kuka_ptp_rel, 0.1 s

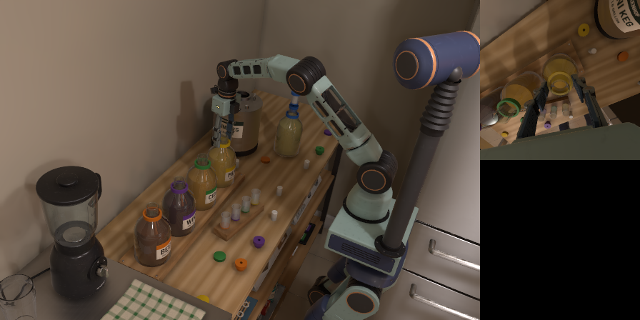R joints -3 45 -23 73 18 66 -11, 619 -111 220, 0 1 -100, -19 -98 -1, 57. Torso joints 404. Base. Camera -106 1317 1219, 34 -75 -56, -88 -47 9

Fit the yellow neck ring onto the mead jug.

PTP_REL {A1 -0.01, A2 0.09, A3 0.04, A4 0.11, A5 0.02, A6 -0.20, A7 0.00}
GRIP(54.0)
